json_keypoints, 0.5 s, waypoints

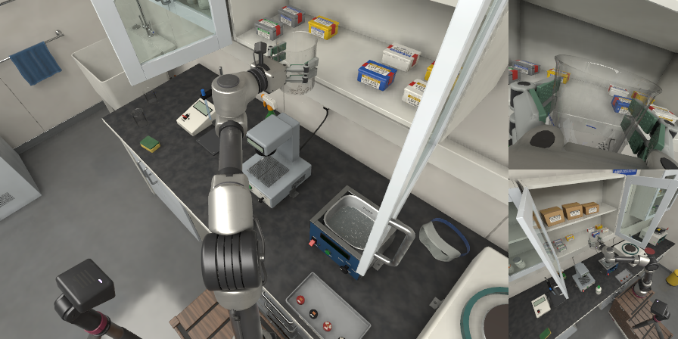R 823 280 718, 100 -2 -8, -2 -100 -1, 106. Camera 231 -255 1219, 37 52 -77, 73 -67 -10
{"arm": {"points": [703.6, 282.4, 727.6, 824.3, 343.4, 718.1, 822.0, 217.1, 716.9]}}

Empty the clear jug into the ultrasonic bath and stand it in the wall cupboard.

{"arm": {"points": [708.7, 285.6, 738.9, 828.4, 342.5, 730.7, 828.3, 228.6, 729.5]}}
